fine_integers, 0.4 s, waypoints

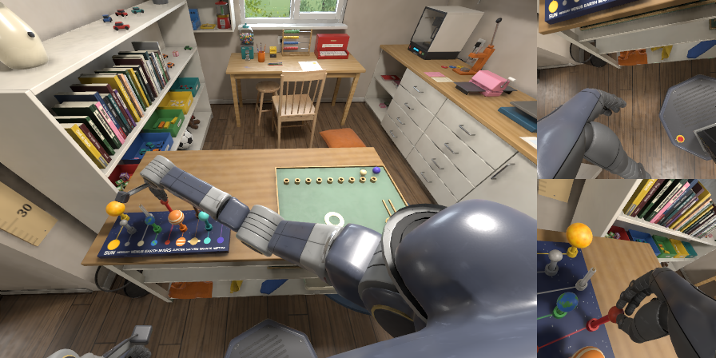R 650 109 156, 3 1 -100, 94 33 3, 4, tips 15 38 123, 24 57 125, 6 56 124, -10 40 63, -21 39 57. L 185 214 136, -52 -9 -85, -84 -14 53, 96, tips 15 12 123, 21 -106 124, 4 -106 125, -13 -107 122, -28 -104 102. Base. Head -26 48. Camera 98 -36 729, 60 -30 -74, -45 -90 0
65036,10892,15603,18082,25469,418,384,1479,3797,12302,2406,5728,12462,583,5632,12417,-979,4030,6325,-2129,3936,5709,18470,21354,13579,20458,-17218,-4879,9600,1505,1202,12308,2110,-10567,12423,401,-10621,12530,-1254,-10689,12155,-2814,-10437,10222,0,0,0,-4615,8375

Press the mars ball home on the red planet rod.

64974,10837,15888,18164,25563,59,1740,1485,2977,12418,2399,6253,12575,682,6322,12470,-979,4030,6524,-2129,3936,5809,18804,21456,13521,20442,-17205,-4892,9600,1505,1202,12308,2109,-10567,12423,400,-10621,12530,-1254,-10689,12155,-2814,-10437,10222,2,9,2,-4600,8365
